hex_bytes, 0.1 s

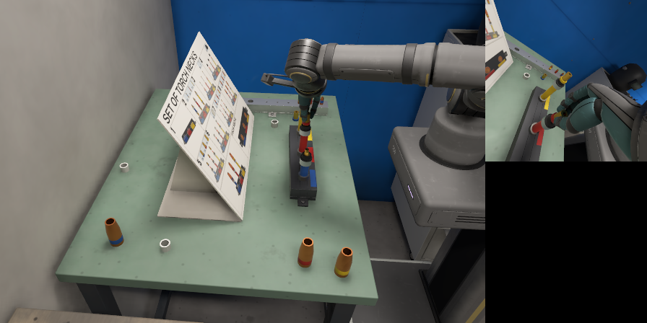R 151 474 735, -1 100 4, 49 -3 87, 8, tips 14 28 104, 20 48 106, 5 48 105. Base. Camera 627, 0 64 77, 100 0 0

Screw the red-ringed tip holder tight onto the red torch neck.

7F98077FC82780E571E16800800800800800800800800800800800800
